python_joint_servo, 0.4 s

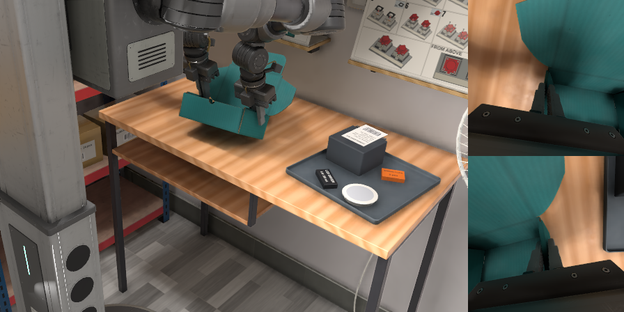R joints 79 10 -111 89 -64 -26 -12, 528 -89 887, 26 -1 -96, 0 -100 2, 10. L joints 73 18 -98 93 -72 -32 -18, 530 120 898, 27 0 -96, 0 -100 0, 7. Torso joints 861. Base. Camera -614 -888 1584, 68 53 -51, 63 -77 5
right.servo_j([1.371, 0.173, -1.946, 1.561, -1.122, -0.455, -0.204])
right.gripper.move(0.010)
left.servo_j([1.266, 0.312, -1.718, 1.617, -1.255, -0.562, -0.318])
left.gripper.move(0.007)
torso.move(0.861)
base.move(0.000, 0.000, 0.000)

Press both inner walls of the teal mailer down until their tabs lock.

right.servo_j([1.340, 0.152, -1.953, 1.488, -1.077, -0.443, -0.255])
right.gripper.move(0.000)
left.servo_j([1.222, 0.310, -1.735, 1.535, -1.173, -0.554, -0.413])
left.gripper.move(0.000)
torso.move(0.858)
